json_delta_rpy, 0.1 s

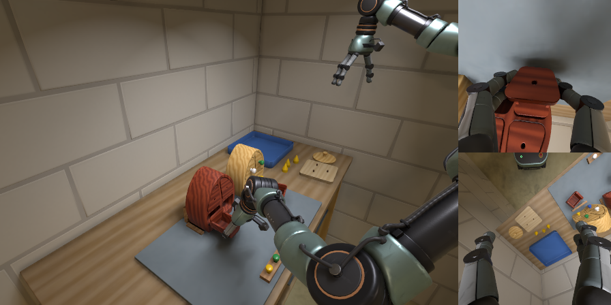R 622 19 1349, 0 0 -100, 0 100 0, 126, tips 0 -75 146, 12 74 147, -12 74 147. L 471 533 929, 40 19 -90, -58 81 -9, 52, tips 0 35 145, 12 -33 146, -12 -36 147. Base. Camera -72 736 1520, 83 -29 -47, -32 -95 1

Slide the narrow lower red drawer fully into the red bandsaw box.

{"left": {"position": {"x": 0.7, "y": 0.3, "z": -0.5}, "rotation": {"roll": 0.2, "pitch": 0.0, "yaw": -0.3}, "grip": 0.30}}
